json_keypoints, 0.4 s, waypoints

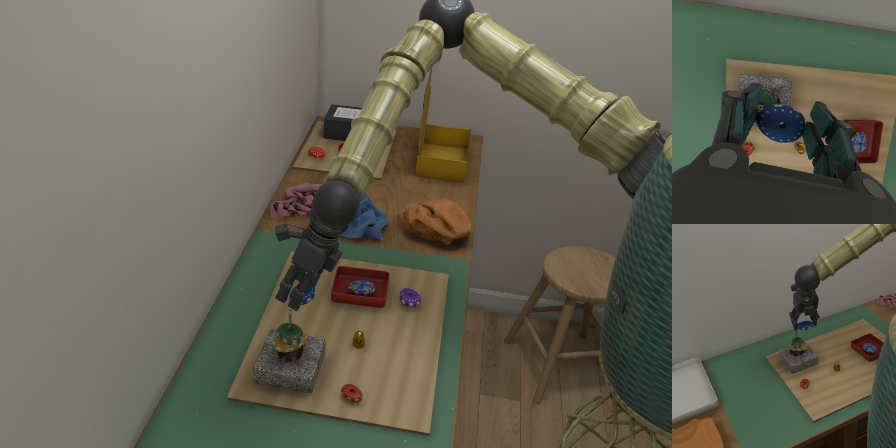R 740 -207 201, 30 -13 -94, -40 -92 0, 64. Camera 695 935 1112, -2 -83 -55, -100 0 3
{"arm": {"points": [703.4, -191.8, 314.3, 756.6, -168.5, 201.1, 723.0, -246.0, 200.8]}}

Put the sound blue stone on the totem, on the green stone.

{"arm": {"points": [692.3, -151.9, 316.2, 743.0, -132.1, 203.0, 715.0, -201.1, 202.8]}}
